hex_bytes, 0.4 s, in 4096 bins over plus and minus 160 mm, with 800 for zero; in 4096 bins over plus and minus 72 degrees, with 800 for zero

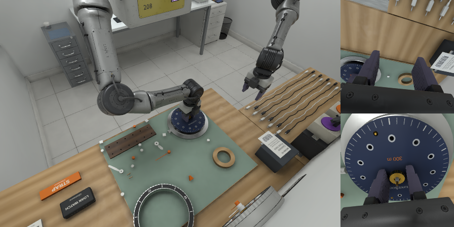R 102 695 566, 0 100 0, 78 0 63, 33. L 384 565 604, 0 100 1, 63 0 -78, 60. Base. Camera 756, 1 77 64, 100 -2 0

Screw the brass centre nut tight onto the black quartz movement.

7FA8008088007FA330FFF8008008008008008005C9800800800
